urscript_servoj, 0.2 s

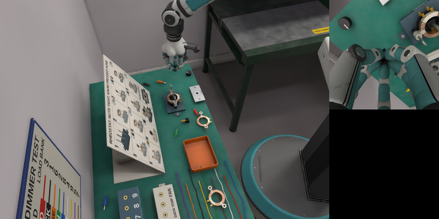R joints 10 53 75 0 51 -32, 705 -110 128, 1 0 -100, 93 37 1, 14, tips 0 -14 146, 14 -4 146, 9 12 147, -9 12 147, -13 -4 146. Torso joints 753. Camera 555 717 884, 16 -60 -78, -98 -17 -7
servoj([0.1726, 0.9326, 1.3031, 0.0081, 0.8910, -0.5538])
rq_move(233)
set_thumb([0.000, -0.014, 0.146])
set_index([0.014, -0.004, 0.146])
set_middle([0.009, 0.012, 0.147])
set_ring([-0.009, 0.012, 0.147])
set_little([-0.013, -0.004, 0.146])
set_torso([0.753])

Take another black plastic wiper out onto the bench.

servoj([0.2505, 0.9760, 1.2408, 0.0077, 0.9038, -0.6283])
rq_move(255)
set_thumb([0.000, -0.006, 0.142])
set_index([0.001, -0.001, 0.139])
set_middle([0.001, 0.001, 0.139])
set_ring([0.000, 0.000, 0.139])
set_little([-0.001, 0.000, 0.139])
